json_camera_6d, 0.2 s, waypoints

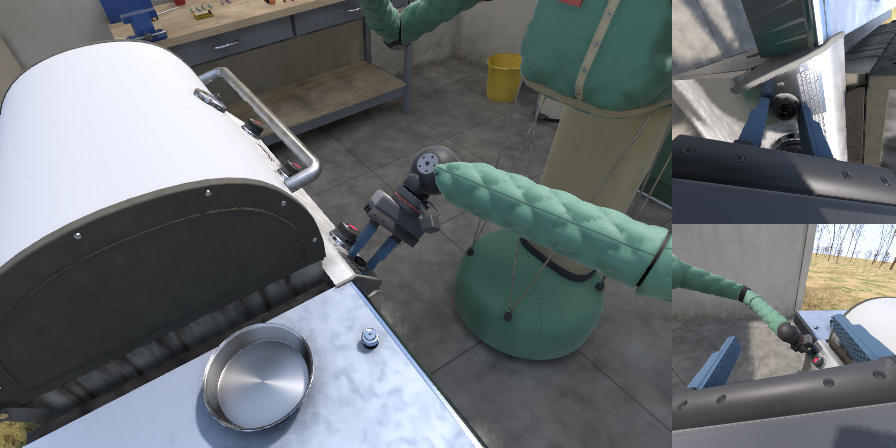R 99 -513 831, 25 70 -67, -94 0 -35, 110. L 52 64 758, -61 77 21, -78 -53 -32, 35. Camera 1456, -9 -72 -69
{"right": {"position": [0.099, -0.513, 0.831], "rotation": [0.241, -0.713, -0.658, -0.938, 0.001, -0.346], "gripper": 0.110}, "left": {"position": [0.052, 0.064, 0.758], "rotation": [0.132, 0.354, -0.926, -0.785, -0.533, -0.316], "gripper": 0.035}}

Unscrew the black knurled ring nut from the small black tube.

{"right": {"position": [0.099, -0.513, 0.830], "rotation": [0.243, -0.713, -0.658, -0.938, 0.001, -0.347], "gripper": 0.110}, "left": {"position": [0.052, 0.062, 0.758], "rotation": [-0.222, 0.090, -0.971, -0.764, -0.634, 0.116], "gripper": 0.035}}
